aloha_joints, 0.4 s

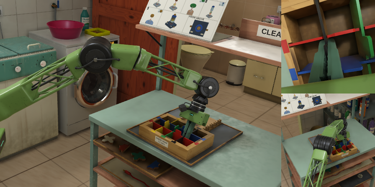R joints 6 53 57 -18 90 138, 998 -174 41, -34 -28 -90, -63 78 0, 3. Torso joints 446. Base. Camera 611 -1364 767, 14 91 -39, 99 -13 7
[0.105, 0.919, 0.992, -0.314, 1.563, 2.416, 0.03, 0.446, 0.000, 0.000, 0.000]

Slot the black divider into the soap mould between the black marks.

[0.105, 0.919, 0.991, -0.314, 1.563, 2.415, 0.14, 0.446, 0.000, 0.000, 0.000]
